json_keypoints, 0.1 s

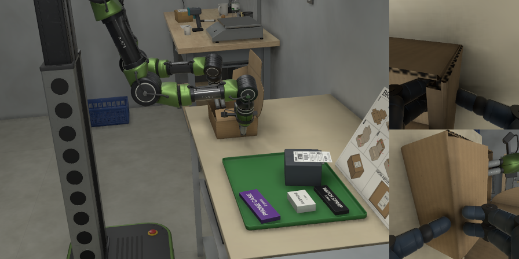R 536 -115 889, 1 86 -52, 0 52 86, 13, tips 0 -13 127, 12 18 130, -12 18 130. L 498 123 831, 13 -16 -98, 2 99 -16, 2, tips 0 8 123, 12 -11 130, -12 -11 129. Base. Camera 210 -1882 1589, 8 92 -38, 99 -11 -5
{"right": {"points": [534.6, -217.3, 951.4, 535.8, -123.2, 875.1, 535.9, -106.0, 903.7], "thumb": [0.0, -12.8, 127.2], "index": [11.5, 17.7, 130.4], "middle": [-11.5, 17.6, 130.5]}, "left": {"points": [483.1, 142.4, 948.3, 498.3, 133.8, 829.0, 497.8, 112.3, 832.5], "thumb": [0.0, 8.0, 122.6], "index": [11.5, -10.7, 130.0], "middle": [-11.5, -11.1, 128.6]}, "base": [0.0, 0.0, 0.000]}

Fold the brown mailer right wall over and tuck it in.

{"right": {"points": [535.3, -217.3, 949.0, 536.4, -122.6, 873.7, 536.6, -106.7, 900.1], "thumb": [0.0, -13.0, 127.4], "index": [11.5, 15.4, 129.9], "middle": [-11.5, 13.6, 128.5]}, "left": {"points": [482.7, 140.9, 935.3, 496.6, 132.0, 816.0, 496.2, 112.2, 819.1], "thumb": [0.0, -2.8, 118.9], "index": [11.5, 4.0, 123.4], "middle": [-11.5, 1.7, 123.0]}, "base": [0.0, -0.1, 0.000]}
